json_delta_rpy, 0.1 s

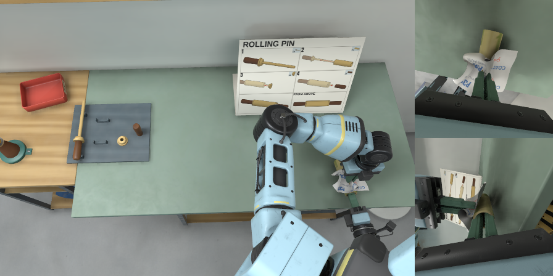R 407 123 41, 71 68 -18, 13 -38 -91, 7. L 435 149 67, -13 -14 -98, 69 -73 1, 3. Base. Camera -76 362 1097, 29 23 -93, 63 -78 0

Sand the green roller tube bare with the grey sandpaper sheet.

{"right": {"rotation": {"roll": -0.4, "pitch": -0.3, "yaw": 0.0}, "grip": 0.20}, "left": {"position": {"x": -10.2, "y": -8.3, "z": 3.0}, "grip": 0.06}}
